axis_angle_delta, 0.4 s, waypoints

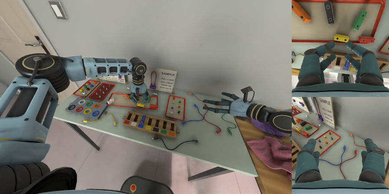R 533 -250 153, 70 54 -47, 61 -79 0, 112, tips 19 -66 131, 19 66 131, -19 66 131, -19 -66 131. L 517 147 78, -1 0 -100, 12 -99 0, 25, tips 19 20 131, 19 -20 131, -19 -20 131, -19 20 131. Base. Camera 131 18 515, 69 16 -71, 22 -97 0

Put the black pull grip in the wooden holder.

right position: 0.0 0.0 0.0; thumb: 0.0 0.0 0.0; index: 0.0 0.0 0.0; middle: 0.0 0.0 0.0; ring: 0.0 0.0 0.0
left position: 8.0 3.9 -1.2; rotation: 0.00 -0.09 1.00 8.0; gripper: 2.5; thumb: 0.0 0.1 0.0; index: 0.0 -0.1 0.0; middle: 0.0 -0.1 0.0; ring: 0.0 0.1 0.0
